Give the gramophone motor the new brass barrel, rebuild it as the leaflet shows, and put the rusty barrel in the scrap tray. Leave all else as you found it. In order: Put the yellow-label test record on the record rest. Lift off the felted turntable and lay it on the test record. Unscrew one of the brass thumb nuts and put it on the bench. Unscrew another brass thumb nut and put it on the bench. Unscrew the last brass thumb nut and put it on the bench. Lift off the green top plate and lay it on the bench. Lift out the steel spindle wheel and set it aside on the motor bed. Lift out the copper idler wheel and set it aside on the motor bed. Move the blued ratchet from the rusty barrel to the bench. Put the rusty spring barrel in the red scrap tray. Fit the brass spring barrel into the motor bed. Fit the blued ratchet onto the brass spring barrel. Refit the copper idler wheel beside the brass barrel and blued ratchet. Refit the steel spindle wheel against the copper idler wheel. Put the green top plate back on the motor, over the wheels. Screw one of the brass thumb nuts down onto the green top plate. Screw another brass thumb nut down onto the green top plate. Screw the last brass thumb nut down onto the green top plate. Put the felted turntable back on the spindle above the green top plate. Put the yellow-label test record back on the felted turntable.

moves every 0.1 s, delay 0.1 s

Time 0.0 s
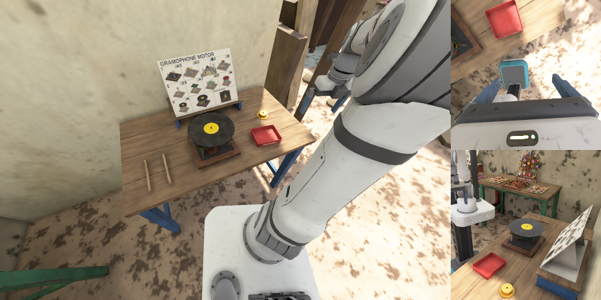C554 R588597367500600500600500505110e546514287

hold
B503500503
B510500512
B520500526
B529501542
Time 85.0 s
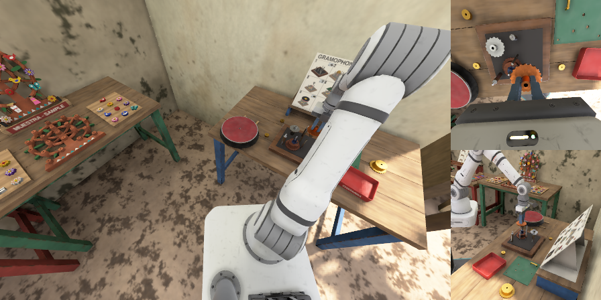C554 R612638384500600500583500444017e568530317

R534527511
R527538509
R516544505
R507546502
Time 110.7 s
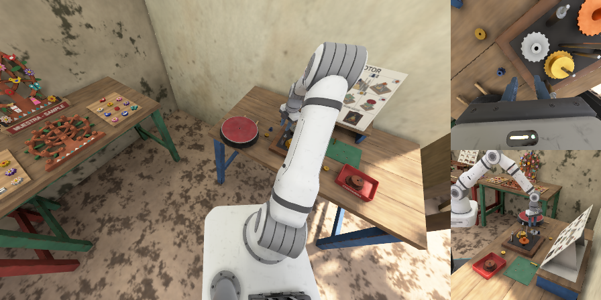C554 R583662410504600501544500410034e559543338

R475525541499500503500
R483529530
R490531517500500501500
R496521506
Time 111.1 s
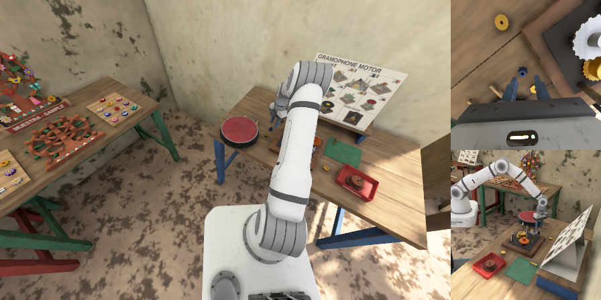C554 R574673424501600499544499410034e557558351

hold
R500499500
hold
R500501500
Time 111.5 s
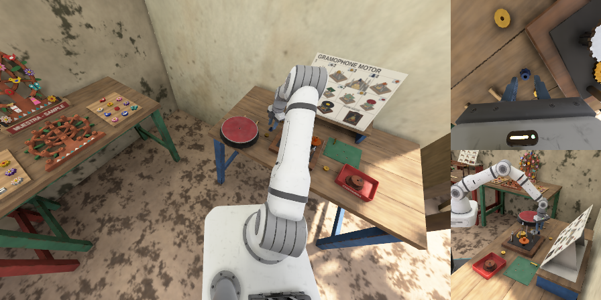C554 R574677426500600500544500410034e556562354

R501509500
R501517500
R501518500
R500512500
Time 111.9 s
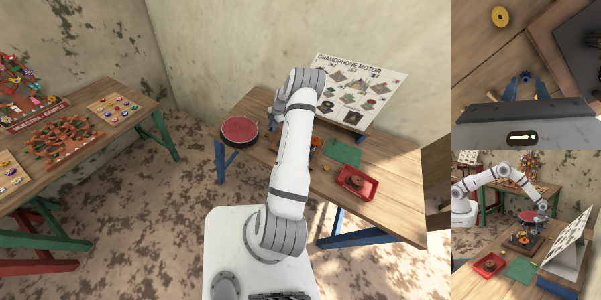C554 R574681426500600500544500410034e557564355

R500504500
R500501500
hold
R500500500500500500466
hold
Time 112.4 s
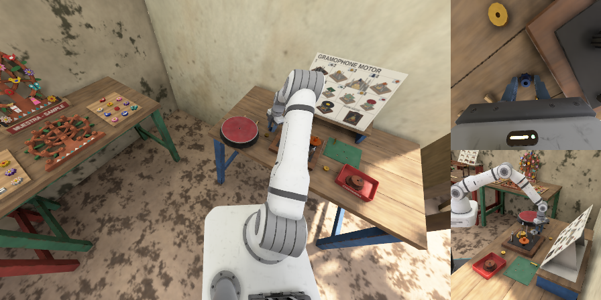C554 R574684426500600500544500410034e557566356

hold
hold
hold
hold
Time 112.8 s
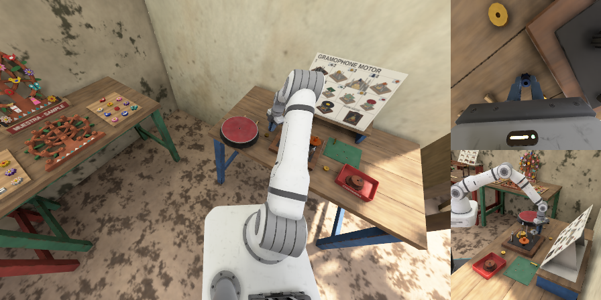C554 R574683426500600500544500410018e557566356

R500493498
R502481496
R507470488
R515466475
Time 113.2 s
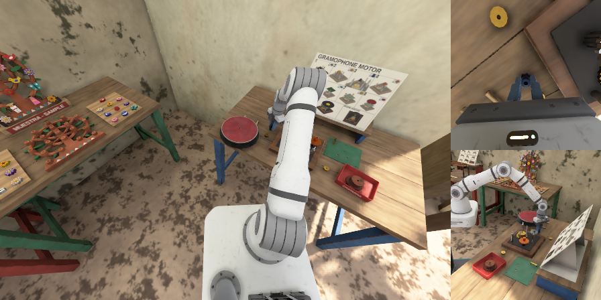C554 R575679425501600500544500410017e557563354

R521466464
R524467459
R524468459
R524469459
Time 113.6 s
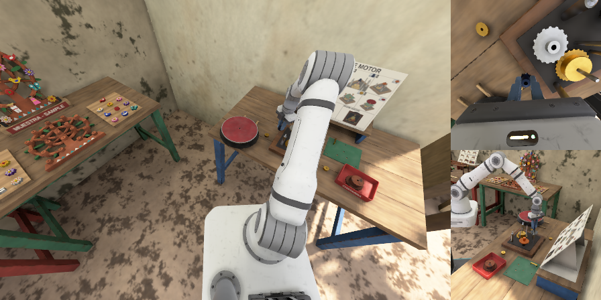C554 R583665410500600501544500410017e560549343

R524468459
R524468459
R521476464500500501500
R517492472
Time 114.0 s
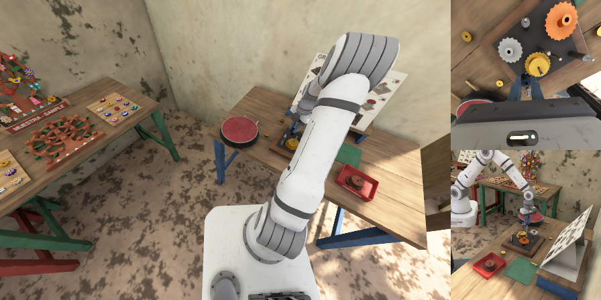C554 R593652394500600500544500410017e563536329

R511502483
R505503493
hold
hold
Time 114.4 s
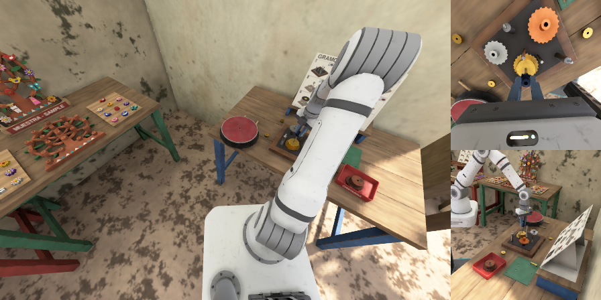C554 R597652388499600500544501410017e565533324

hold
R500503500
R500507500
R501510500
R501511500
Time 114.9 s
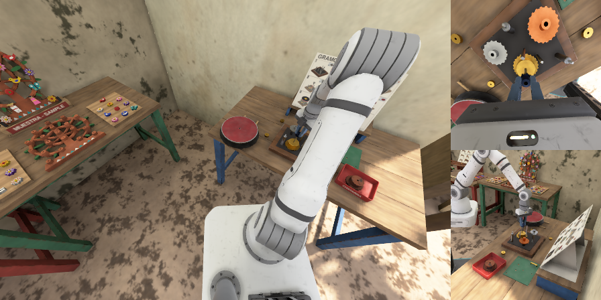C554 R597653388500600500544500410017e565534325

R500509500
R500506500
hold
hold
